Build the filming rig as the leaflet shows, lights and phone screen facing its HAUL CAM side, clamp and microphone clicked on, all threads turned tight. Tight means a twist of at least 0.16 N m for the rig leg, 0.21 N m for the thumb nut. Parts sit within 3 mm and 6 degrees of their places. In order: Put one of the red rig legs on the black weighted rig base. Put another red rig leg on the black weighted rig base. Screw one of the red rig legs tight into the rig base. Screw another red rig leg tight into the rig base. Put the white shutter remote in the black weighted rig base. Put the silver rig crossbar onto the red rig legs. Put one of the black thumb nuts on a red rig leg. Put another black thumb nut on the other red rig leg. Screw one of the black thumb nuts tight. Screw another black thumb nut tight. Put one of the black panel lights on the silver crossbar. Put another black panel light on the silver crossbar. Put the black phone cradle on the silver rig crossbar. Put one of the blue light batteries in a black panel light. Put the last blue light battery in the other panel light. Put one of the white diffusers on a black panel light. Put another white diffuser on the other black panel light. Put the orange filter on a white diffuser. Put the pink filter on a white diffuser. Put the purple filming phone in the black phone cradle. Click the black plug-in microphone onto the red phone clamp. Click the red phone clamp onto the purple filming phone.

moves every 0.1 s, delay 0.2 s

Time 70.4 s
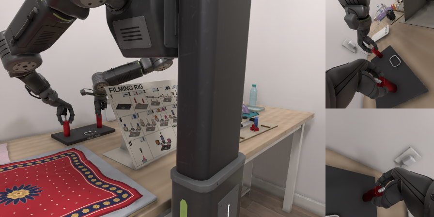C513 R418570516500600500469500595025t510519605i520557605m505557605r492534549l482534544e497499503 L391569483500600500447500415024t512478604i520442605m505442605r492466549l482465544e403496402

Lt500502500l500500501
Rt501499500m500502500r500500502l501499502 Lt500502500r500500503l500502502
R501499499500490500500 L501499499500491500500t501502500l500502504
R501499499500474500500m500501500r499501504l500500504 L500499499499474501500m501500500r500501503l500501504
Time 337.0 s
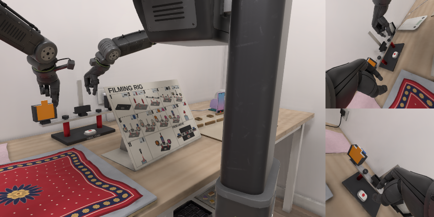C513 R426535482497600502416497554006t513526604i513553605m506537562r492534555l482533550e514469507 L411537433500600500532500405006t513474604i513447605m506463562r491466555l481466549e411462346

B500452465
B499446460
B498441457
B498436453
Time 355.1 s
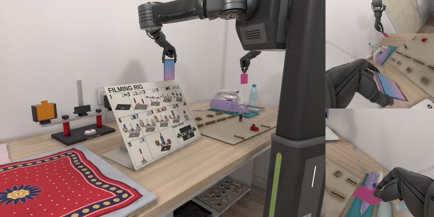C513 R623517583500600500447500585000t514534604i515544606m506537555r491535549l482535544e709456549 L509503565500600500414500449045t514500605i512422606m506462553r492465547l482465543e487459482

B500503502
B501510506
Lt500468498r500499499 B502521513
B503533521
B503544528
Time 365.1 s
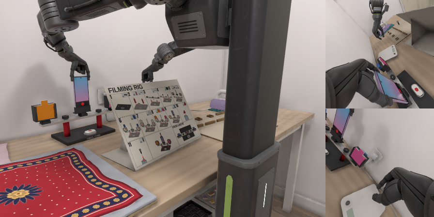C513 R480535540496600505415494553006t512526605i513553605m506537562r491533555l482533550e570465547 L406522499500600499436499424045t512500605i512422606m506462553r492464547l482465543e424468419

hold
hold
hold
hold
hold
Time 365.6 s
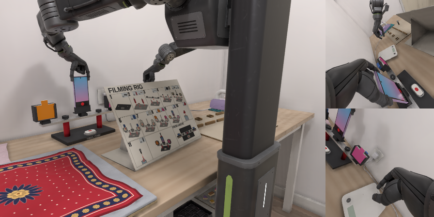C513 R481535540496600504415495553006t512526605i513553605m506537562r491533555l482533550e571465547 L405522499500600499436499424045t512500605i512422606m506462553r492464547l482465543e424468419

hold
L502508499
L503516498t502476499i502521500
L503516498t500492501i500507501
Lt500501500i499500500
Lt500501500i500499500
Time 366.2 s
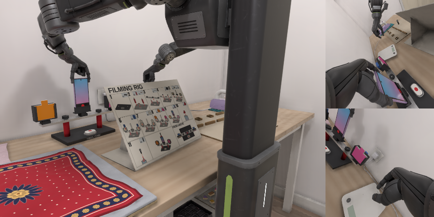C513 R481535540496600504415495553006t512526605i513553605m506537562r491533555l482533550e570465547 L406526499500600499436499424046t512500605i513421606m506462553r492464547l482465543e425470420

Lt500501500i500499500
Lt500501500i500498500
Lt500505499i500495499m500500501r500501501l500500501
Lt501508498i501493498m500501504l501502502
L501497499t501506499m500502506r500502505l500501504
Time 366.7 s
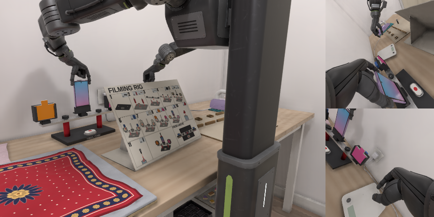C513 R481535540496600504415495553006t512526605i513553605m506537562r491533555l482533550e570465547 L406527499500600499436499424051t512504605i512418605m506462553r492464547l482465543e425471420

L501485499m500501506r500501504l500501503e498491501
L503470499i500499500m500500505e496484496
L512455497r500500502l500500501e492477489
L524450494500501500500l500500501
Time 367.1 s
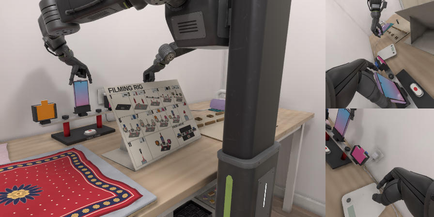C513 R481535540496600504415495553006t512526605i513553605m506537562r491533555l482533550e570465547 L406525499500600499436499424060t513510603i513411604m506464560r492466551l482467546e424468419

L542458490500502500500r500500502l500500501
L556471487500503500500m500500501l501500501
L566483486500503499500r500500503l501500503
L569488485500503499500r500500502l500500501
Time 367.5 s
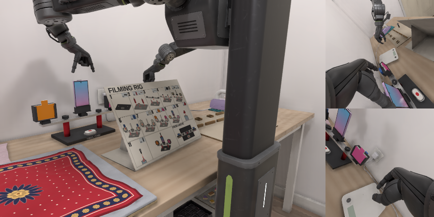C513 R481535540496600504415495553006t512526605i513553605m506537562r491533555l482533550e570465547 L414510497499600499435499424060t513510603i513411604m506463562r492466553l482467548e421462410

L570490485500504498500l500500501e498494482
L568491485500504499500
L560492487
L548493489500503499500
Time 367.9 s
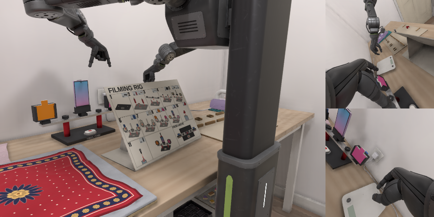C513 R481535540496600504415495553006t512526605i513553605m506537562r491533555l482533550e570465547 L436506493499600499432499427060t513510603i513411604m506463563r492466555l482467549e420460403

L531496493
L516498496
hold
L502499499500500499500
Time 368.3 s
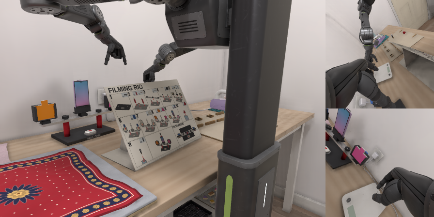C513 R481535540496600504415495553006t512526605i513553605m506537562r491533555l482533550e570465547 L451504490499600500430499429060t513510603i513411604m506463563r492466555l482467550e420459402

R501499499
hold
hold
Li502500500m499499510
Li505500500m498489528
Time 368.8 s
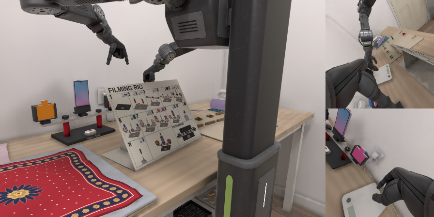C513 R481535540496600504415495553006t512526605i513553605m506537562r491533555l482533550e570465547 L451504490500600499430500429060t513510603i513411604m506463563r492466555l482467550e420459402

Li506499500m499463539
Li505499500m501452530
Lm502466512
Lm501479501
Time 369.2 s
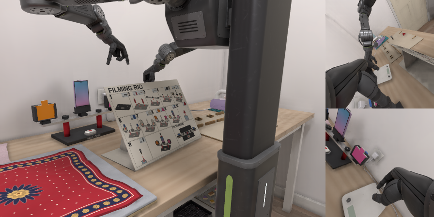C513 R481535540496600504415495553006t512526605i513553605m506537562r491533555l482533550e570465547 L451504490500600499430500429072t513510603i518411604m504441600r492466555l482467550e420459402

hold
hold
Rt500499500i500502500m499500501
Rt500491501i500511502m499500510
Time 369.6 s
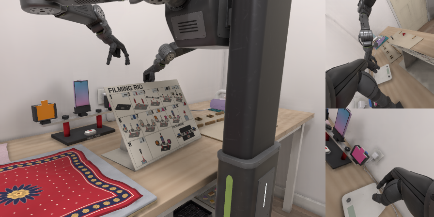C513 R481535540496600504415495553006t512526605i513553605m506537562r491533555l482533550e570465547 L451504490500600499430500429081t513510603i520411604m505411605r492466555l482467550e420459402

Rt500479502i503523502m498509527
Rt500470500i506530499m498533539
Rt500473497i506524497m500551530
Ri504513497m502537515
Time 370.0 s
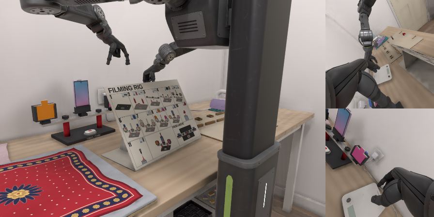C513 R481535540496600504415495553031t512511607i514571608m504540583r491533555l482533550e570465547 L451504490500600499430500429081t513510603i520411604m505410605r492466555l482467550e420459402

Rm502523502
Rm501508499
hold
B498498500
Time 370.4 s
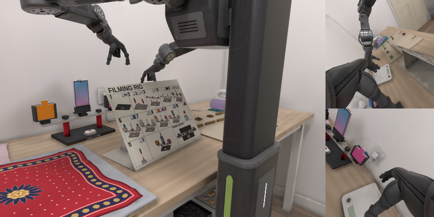C513 R481535540496600504415495553080t512490603i519589604m505587606r491533555l482533550e570465547 L451504490500600499430500429081t513510603i520411604m505410605r492466555l482467550e420459402

B493492500
B486484500
B479476500
B472468500
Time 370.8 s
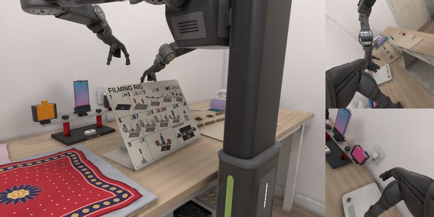C513 R484535540497600504415495553080t512490603i519589604m505589605r491533555l482533550e575465547 L454505489501600500430500429081t513510603i520411604m505410605r492466555l482467550e424459402

B466461500
B461455499
B458451499
B456448500
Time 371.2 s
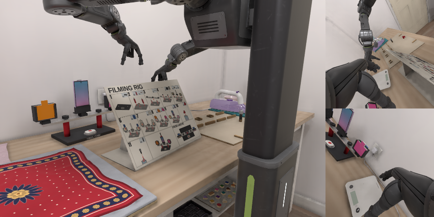C513 R502535541496600504415495553080t512490603i519589604m505589605r491533555l482533550e596465548 L472504490500600500430500429081t513510603i520411604m505410605r492466555l482467550e445459403

B455447500
B454448499
B456450499
B459453500
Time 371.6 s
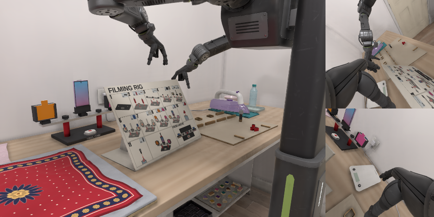C513 R531535543496600504415495553080t512490603i519589604m505589605r491533555l482533550e624465549 L501504492500600499430500429081t513510603i520411604m505410605r492466555l482467550e473459404

B463457500
B468463500
B474470500
B481478500
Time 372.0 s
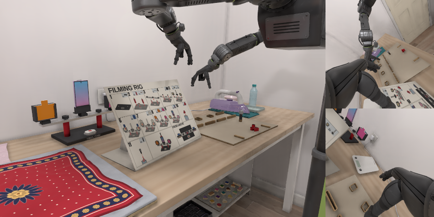C513 R557535543496600504415495553080t512490603i519589604m505589605r491533555l482533550e648465550 L527504493500600499430499429081t513510603i520411604m505410605r492466555l482467550e497459405

B489487499
hold
hold
hold
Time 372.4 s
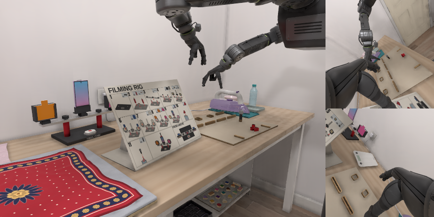C513 R568535544496600504415495553080t512490603i519589604m505589605r491533555l482533550e656465550 L538504493500600499430499429081t513510603i520411604m505410605r492466555l482467550e506459406

hold
hold
hold
hold
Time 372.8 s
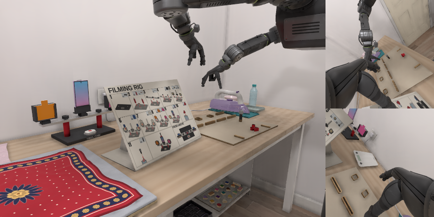C513 R566535544497600504415495553080t512490603i519589604m505589605r491533555l482533550e656465550 L536504493500600499430500429081t513510603i520411604m505410605r492466555l482467550e505459406

hold
hold
L500500499
hold
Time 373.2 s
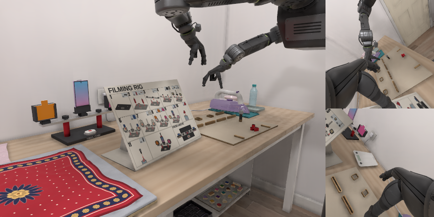C513 R567535544496600504415495553080t512490603i519589604m505589605r491533555l482533550e656465550 L537504493500600499430500429081t513510603i520411604m505410605r492466555l482467550e505459406

hold
R508506508500498500500t500508501i500496501m500496500 L514507498t500497501i500507501m500504500
R516514518500496499500t500513501i500491501m500490500 L528515498t500491501i500513501m500510500
R528523529499494499500t500514501i500487501m500488500 L544525497500501500500t500489501i500514501m500512500
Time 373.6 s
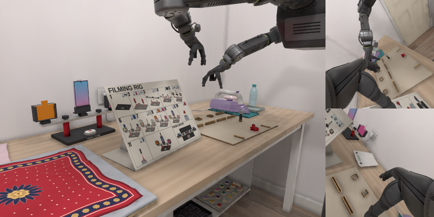C513 R567535544496600504415495553080t512490603i519589604m505589605r491533555l482533550e657465550 L537504493500600499430500429081t513510603i520411604m505410605r492466555l482467550e505459406

R537528535499493499500t500512500i501489500m500488500 L555530496t499488500i500512500m500512500
R547530531499492499500t500511500i501490500m500488500 L561534495500502500500t499490500i500512500m500512500
R553530524499492499500t500506500i500490500m500489500e536499496 L563536495t500489500i500511500m500512500
R558528512499493498500t500504500i500496500m500495500 L563536495t500488500i500505500m500511500
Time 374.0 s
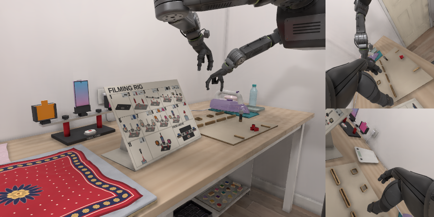C513 R575543553497600503412496547055t512507605i520574606m505575605r491533555l482533550e666466550 L550512492500600499429499429057t513497605i520429605m505425605r492466555l482467550e506464410

R561526501499494498500t500499500m500499500 L563536494501501500500i500504500m500505500
R562524493499494499500t501505500i500499500m500498500r500500499 L563536495501502500500t500497500m500504500
R561522490499494499500t500501500i500498500m500498500r500501500 L562537497m500501500
R553518490499495499500t500503500 L560539504t500496499i500504499m500504499r500500499l500500499
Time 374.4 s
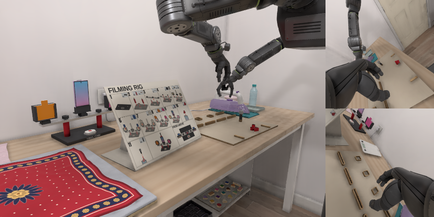C513 R594552557499600501408498540044t512511605i520568606m505567605r491533555l482533550e680466547 L571525491499600499428499430035t512485605i520437605m505436605r492466555l482467550e510472419

R541514492499496499500t500499500r500500501 L556542510501501499500t500498500i500501500m500501500r499500500l500500501
R525509494 L551544520501502499500i500499500l500500501e534536540
R512504496 L546545526r500500501
L542546532501502500500
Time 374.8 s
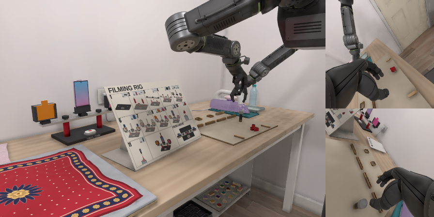C513 R611558555499600501406499534040t513513605i520566606m505565605r492534556l482533550e691466543 L590538493500600499427499432030t513483604i520440605m505439605r491466555l482467550e519485431

L540547535
L539546537501501500500
L537545536501501500500
L532539531
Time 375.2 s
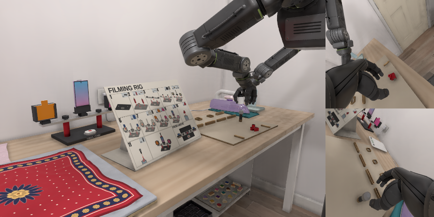C513 R613559554500600500406500534040t513513605i520566606m505565605r492534556l482533550e691466543 L605553504500600499425499433032t512483605i520438605m505439605r492466556l482467550e533495444

L525531524501501501500
L515519515
hold
L500503502501500500500
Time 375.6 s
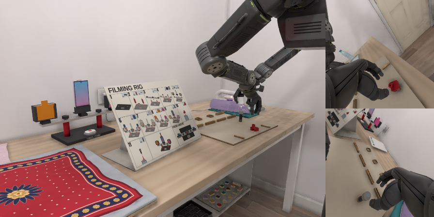C513 R613559554500600500406500534040t513513605i520566606m505565605r492534556l482533550e691466543 L616566514500600499425499434032t512483605i520438605m505439605r492466556l482467550e546500451

hold
hold
hold
L500499499
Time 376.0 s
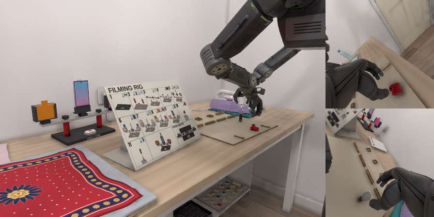C513 R613559554500600500406500534040t513513605i520566606m505565605r492534556l482533550e691466543 L616568515500600500424500435032t512483605i520438605m505439605r492466556l482467550e547500452

hold
R499499498 L499499498
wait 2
L499499499
hold
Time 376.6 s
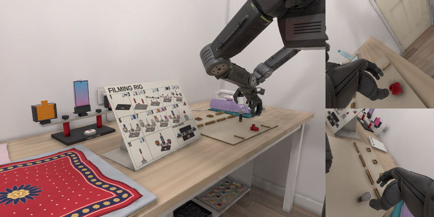C513 R612559554500600500406500534040t513513605i520566606m505565605r492534556l482533550e691466543 L616568515500600500424500435032t512483605i520438605m505439605r492466556l482467550e547500452

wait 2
R500514498 L499514498
R500529498499500499500 L499528498500501500500
R501539497 L499538498
R501538498t500503500i500496500m500497500 L499537499t500496500i500503500m500503500e519517494
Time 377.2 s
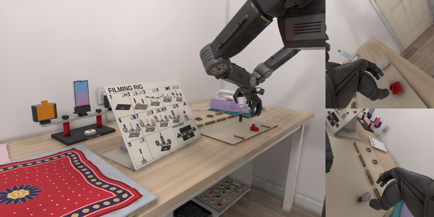C513 R613561554500600500406500534040t513513605i520566606m505565605r492534556l482533550e690468543 L616570515500600500424500435032t512483605i520438605m505439605r492466556l482467550e548501451

R500526498t500508500i500491500m500492500 L500525498501500500500t500494500i500505500m500505500e515516492
Rt500512500i500487500m500488500 L500513498t500494500m500505500e510513492
Rt500512500i500488500m500488500 Lt500495500i500505500m500505500e505507495
Rt500507500m500495500 Lt500495500i500505500m500505500
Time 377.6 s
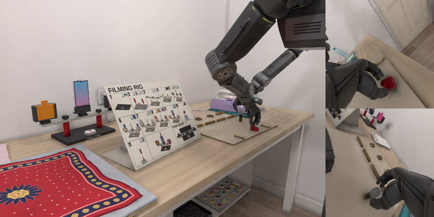C513 R613572554501600499406501534030t513518605i520560606m505560605r492534556l482533550e687475543 L616581515500600500424500435024t513479605i520442605m505442605r492466556l482467550e553506449

Rt500501499i500498499m500499499 Lt500495500i500505500m500505500
Rt501507497i499497498m500497498r500500498l500500499 L500500499t500495500i500505500m500505500
Rl501500498 Lt500495500i500505500m500505500
Rr500500497 Lt500497499i500501500m500501500
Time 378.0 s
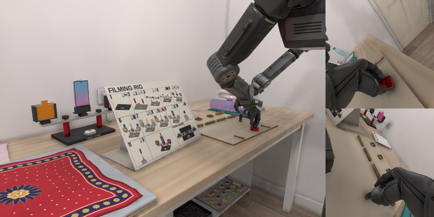C513 R613573554501600499406501534019t513522605i520553606m505555605r492534556l482533550e686475543 L616581515500600500424500435013t513473605i520447605m505448605r492466556l482467550e554507449

R500499499t500506499l501500498 Lt500492497i499503498m500502498r500500498l500500499
R500497499r500500498l500500498 L500498498t501491497m500503498l501500498
R500486499r500501498 L499485498r500500497e494499497
R499472499 L496469499t501492498i499504499m500502499l501500498
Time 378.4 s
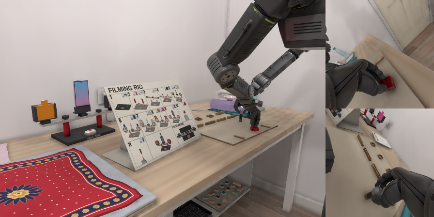C513 R612573554501600499406501534018t513523604i520553605m505554605r492534553l483533547e686475543 L616581515500600500424500435012t513473605i520448605m505449605r492466555l482467550e554507449

R492457497e505471506 L485455501500498500500t499495498i500501500r500500498l500500498
R483449496500499500500e499469508 L471449502500497500500m500503499r500500498l500500498
R467451494500498500500t500507499i500496500m500496499r500501499l500501499e486474511 L456451504500496500500t499494498i500502500r500500498
R454458492500498500500t501508498r500501498e473482513 L445456505500496499500t500493498r500500498l500499498
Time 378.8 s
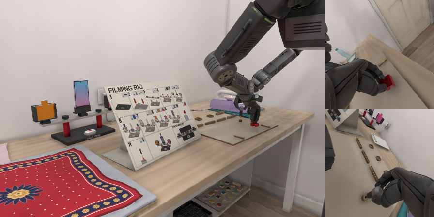C513 R611563554500600499406501534018t513523604i520553605m505554605r492534551l482533546e688468544 L613571515500600500424500434010t513472604i520449605m505449605r492466552l482467547e547504447

R445465491500497500500l500501499 L439460507500495499500m500504498
R442468490t500506499i499497499m500497499 L437463507499495500500i499503499r500499498
R441469490500497500500 L437463507499495500500l500499499
R442469490500497501500 L438463506500495500500
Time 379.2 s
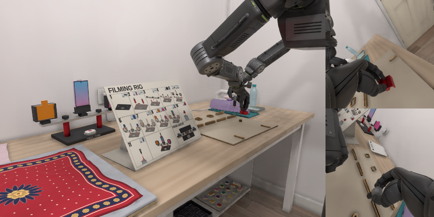C513 R597550552500600500405501532018t513523604i521553606m505554606r492535549l482534545e678462548 L596557518500600501428501431009t513471604i520449605m505449605r492466550l482466545e533496443

R441469490r500500501 L438462506500495500500
R441469490501498501500e449484505 L438462506500494500500
R441469490501497500500 L437463506500494500500
R444470491 L437463506500494500500
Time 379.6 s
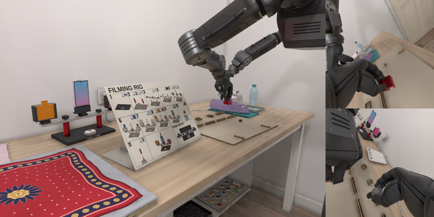C513 R577540549500600499404500529018t512523605i520553606m505554606r492535550l482534545e663459551 L575545520500600500432500427009t513471604i520450605m505449605r492465549l482465544e524487438

R452474492500498500500 L437463506500495500500
R462479493500499501500 L438463506500495500500
R477487495 L439463507500495501500
L439463507500494501500
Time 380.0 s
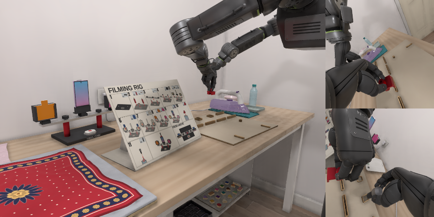C513 R559531547501600500404501526018t512523605i520553606m505554606r492535550l482534545e648454551 L554533523500600500437501422009t513471604i520450605m505449605r492465549l482465544e518480434

L439463507500494501500
L438463507500494500500e495478505
L438463507500495500500e497476509
L439463506500495500500e499475513
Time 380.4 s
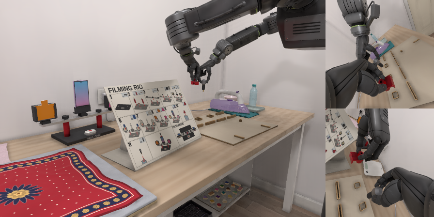C513 R555529546500600500403500526018t512523605i520553606m505554606r492535550l482534545e646453550 L531520526500600500443500418009t513471604i520450605m505449605r492465549l482465544e515474434

L442465506500495501500e502475516
Rt502506498 L447467505500495501500e505478518
L454471504500496501500e507479521
L462476504500496501500
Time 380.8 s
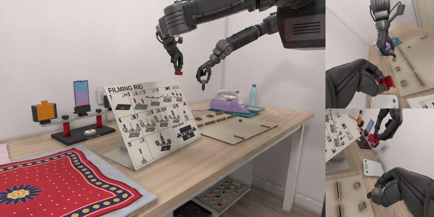C513 R555529546500600500403500526018t512523605i520553606m505554606r492535550l482534545e646453550 L513510528501600500447500415009t513471604i520450605m505449605r492465549l482465544e515466438

L475484502
hold
hold
Rt499506499
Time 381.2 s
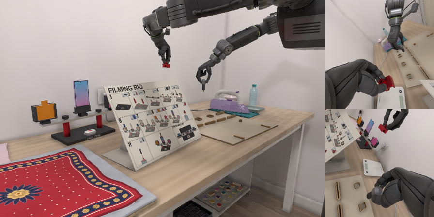C513 R555529546500600500403500526018t514523604i520553606m505554605r492535550l482534545e646453550 L501502530500600500450500413009t513471604i520450605m505449605r492465549l482465544e517461443

hold
hold
hold
hold
